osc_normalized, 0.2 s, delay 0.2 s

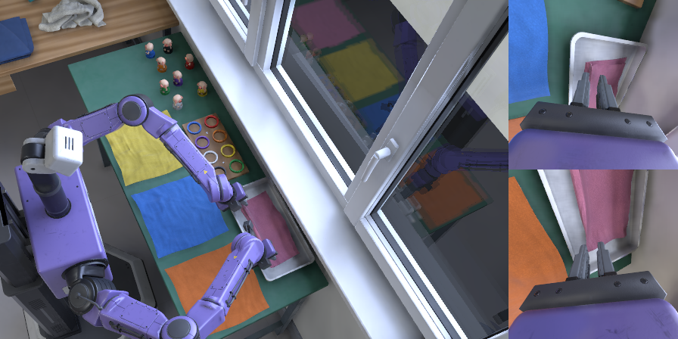R 605 -259 794, 46 3 -89, 88 6 46, 18. L 591 -49 795, 46 3 -89, 88 5 46, 18. Base. Camera 167 -734 2410, 28 42 -86, 92 -38 11

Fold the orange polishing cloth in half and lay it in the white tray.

[-0.149, -0.074, 0.015, -0.008, 0.142, -0.001, 0.44, -0.149, -0.076, 0.021, -0.015, 0.131, 0.002, 0.43, 0.000, 0.000, 0.000]
